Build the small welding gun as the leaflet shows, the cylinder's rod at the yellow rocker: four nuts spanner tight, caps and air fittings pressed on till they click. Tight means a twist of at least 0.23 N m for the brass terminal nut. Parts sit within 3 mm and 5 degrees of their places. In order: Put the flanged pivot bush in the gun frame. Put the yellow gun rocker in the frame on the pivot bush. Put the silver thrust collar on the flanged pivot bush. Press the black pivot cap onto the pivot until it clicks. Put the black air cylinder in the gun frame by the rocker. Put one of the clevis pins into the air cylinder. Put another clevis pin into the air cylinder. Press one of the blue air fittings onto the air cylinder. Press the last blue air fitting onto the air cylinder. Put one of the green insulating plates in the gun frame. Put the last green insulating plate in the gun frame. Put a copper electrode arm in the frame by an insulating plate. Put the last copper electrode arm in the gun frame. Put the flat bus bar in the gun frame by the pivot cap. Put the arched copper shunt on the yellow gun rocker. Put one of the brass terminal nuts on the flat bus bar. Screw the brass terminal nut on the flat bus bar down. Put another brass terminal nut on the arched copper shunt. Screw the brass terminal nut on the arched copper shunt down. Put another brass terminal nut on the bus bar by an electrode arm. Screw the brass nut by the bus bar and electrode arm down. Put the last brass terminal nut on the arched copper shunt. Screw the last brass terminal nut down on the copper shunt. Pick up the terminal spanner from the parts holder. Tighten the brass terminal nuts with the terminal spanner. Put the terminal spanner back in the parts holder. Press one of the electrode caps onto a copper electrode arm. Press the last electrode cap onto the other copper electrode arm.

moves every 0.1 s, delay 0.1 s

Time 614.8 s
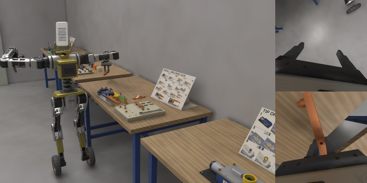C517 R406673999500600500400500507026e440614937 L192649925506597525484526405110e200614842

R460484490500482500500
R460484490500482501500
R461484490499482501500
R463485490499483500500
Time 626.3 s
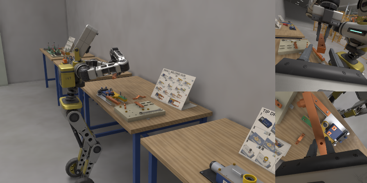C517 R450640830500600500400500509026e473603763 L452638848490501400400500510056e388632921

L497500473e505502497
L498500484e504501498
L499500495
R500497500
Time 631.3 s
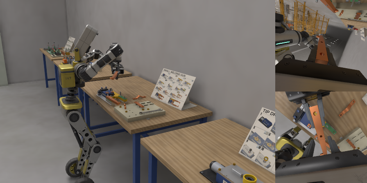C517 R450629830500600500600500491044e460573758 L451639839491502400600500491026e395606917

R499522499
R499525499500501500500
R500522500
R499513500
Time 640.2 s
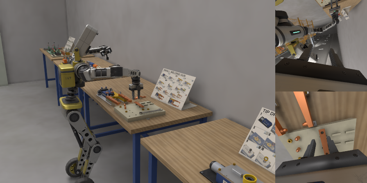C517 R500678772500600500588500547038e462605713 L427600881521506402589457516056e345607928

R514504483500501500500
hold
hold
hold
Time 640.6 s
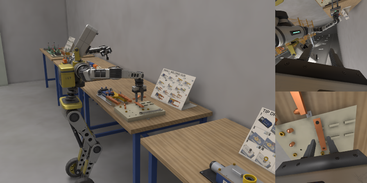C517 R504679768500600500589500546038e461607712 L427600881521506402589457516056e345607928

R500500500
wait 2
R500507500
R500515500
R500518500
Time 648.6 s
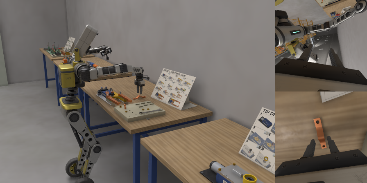C517 R505686843500600500551500414040e469615783 L427600881521506402589457516056e345608928

R500500500500500499500
hold
hold
R500508500
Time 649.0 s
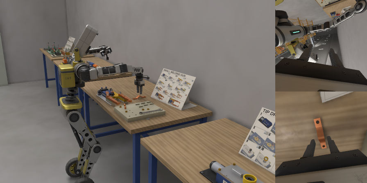C517 R505687843501600500551499414040e469615782 L427600881521506402589457516056e345608928

R500516500501501500500
R500520501
R501518500500500500500
R500511500
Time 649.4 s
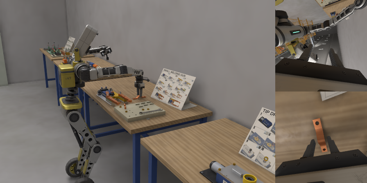C517 R505694843500600500550500414040e468619783 L427600881521506402589457516056e345608928

R500503500
hold
R500500500500500500460
hold
hold
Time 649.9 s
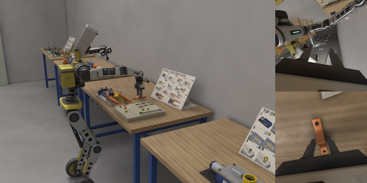C517 R505695843500600500551500414023e468620784 L427600881521506402589457516056e345608928

hold
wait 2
R496489499500503500500
R490478498500507500500
R483475497500511500500e504473487
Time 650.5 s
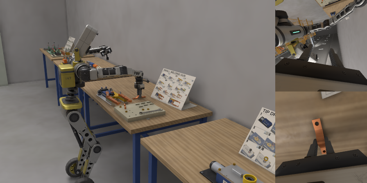C517 R503692843500600500548500412024e469616781 L427600881521506402589458516056e345608928

R476479497500515500500
R474481497500517500500
R474482495500517500500
R473482496500517501500
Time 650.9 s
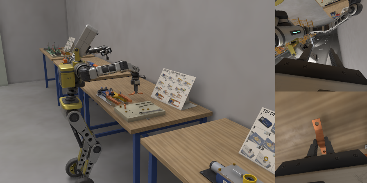C517 R493683841501600500526500404024e470605775 L427600881521506402589457516056e345608928

R473483496500517501500
R473485496500517500500
R473487496500517500500
R473488497500517501500
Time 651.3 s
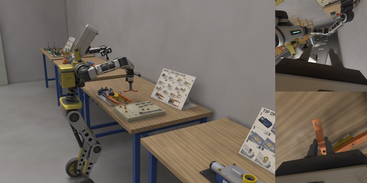C517 R481676839501600500500500400024e469596771 L427600881521506402589457516056e345608928

R474489497500517501500
R474490496499517500500
R474491496499517500500
R473492496500517500500
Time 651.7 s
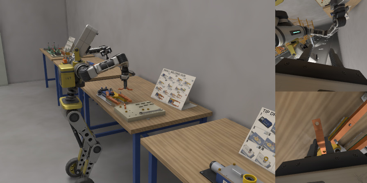C517 R469671837501600500474500403024e467590770 L427600881521506402589457516056e345608928

R473493496500517500500
R474495496500517500500
R474497496500517500500
R477501497500515501500
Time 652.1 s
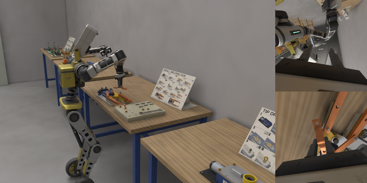C517 R458669836501600500450500413024e464584771 L427600881521506402589457516056e345608928

R482505498500511501500
R490504499500507500500
R496501499
hold
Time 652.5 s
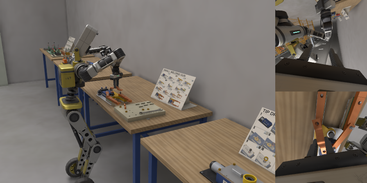C517 R451670835501600500438500422024e463582772 L427600881521506402589457516056e345608928

hold
hold
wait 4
R499506500
R499512501500501500500
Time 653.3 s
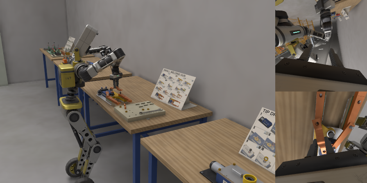C517 R451671835501600500438500422024e463583772 L427600881521506402589457516056e345608928

R499513501
R500512500
R500512499
R500510500
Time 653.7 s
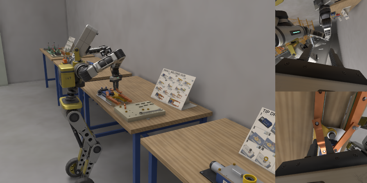C517 R451677835501600499437500422024e464586775 L427600881521506402589457516056e345608928

R500506500
hold
R500500499500500500500
hold
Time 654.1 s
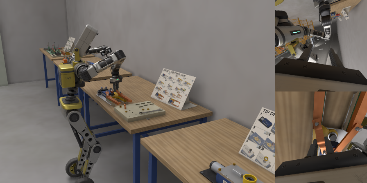C517 R451679835500600500437500422024e464586775 L427600881521506402589457516056e345608928

R500501500500500500512
hold
hold
hold
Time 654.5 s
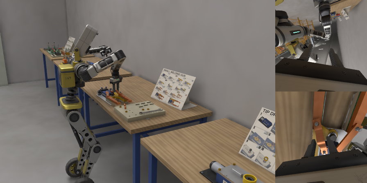C517 R451679835500600500437500422036e464587775 L427600881521506402589457516056e345608928

R500497500
R500483499500499500500
R503471497500496500500
R511476487500486500500
R518489477500475500500e506499470
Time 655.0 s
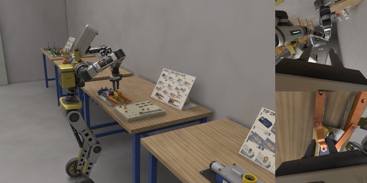C517 R452671834501600500442500419036e464583769 L427600881521506402589457516056e345608928

R522498473500469500500e508504467
R523502471499468500495e509510467
R523504471499468500500e507511467
R523504472500468500500e505510468
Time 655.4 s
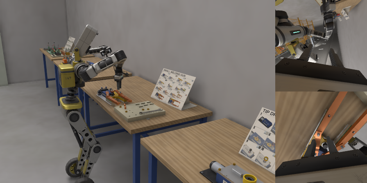C517 R462670821500600500484500401031e468586754 L427600881521506402589457516056e345608928

R523504472500468500500e503510468
R523505472500468500500
R523505472500468500500
R523504471500468500500
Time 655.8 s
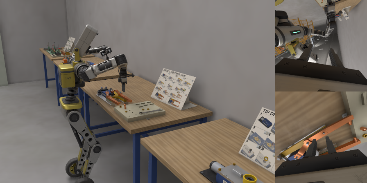C517 R472672809500600501533500405031e469592740 L427600881521506402589457516056e345608928

R522504471499468500500
R523504472499468500500
R523504472500467500500
R523504472500467500500e494508477
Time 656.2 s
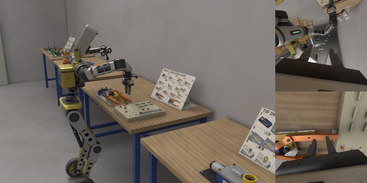C517 R482674796500600500573500432031e467597728 L427600881521506402589457516056e345608928

R523504472500468499500e493506479
R523504472500468499500e493508480
R523505472500468500500e494509483
R523505472500468500500
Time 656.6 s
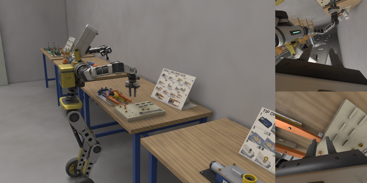C517 R492676783500600501597500475031e464601719 L427600881521506402589457516056e345607928

R523505472499468500500
R522504472499467500500
R523504471500467500500
R523505471500468500500
